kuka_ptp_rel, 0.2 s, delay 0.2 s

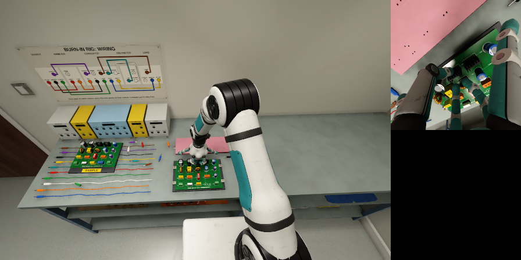R joints -17 46 107 0 27 -163, 543 146 67, 0 0 -100, -100 2 0, 27, tips 0 -21 147, 110 -35 132, 12 18 147, -12 17 147, -111 -36 131. Torso joints 828. Base. Camera 21 185 921, 66 -3 -75, -4 -100 0

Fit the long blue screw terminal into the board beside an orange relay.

PTP_REL {A1 5.91, A2 0.38, A3 -1.22, A4 -0.08, A5 0.80, A6 7.48}
GRIP(27.0)
SET_index({index_x -1.3, index_y 0.0, index_z 1.4})
